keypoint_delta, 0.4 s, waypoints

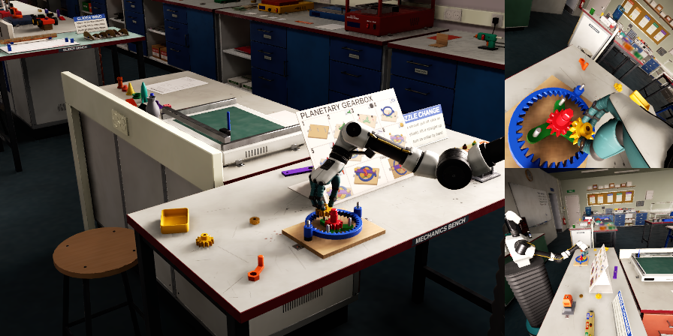R 196 809 1654, -4 100 -8, -82 -8 -57, 22, tips 15 27 124, 24 64 125, 7 65 125, -10 41 58, -22 41 52. Base. Camera 885, -1 38 92, 100 3 0

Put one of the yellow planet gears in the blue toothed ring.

R500509500486499491509501507t501507498i499497499m500497499r500500500l500500500 B500500500
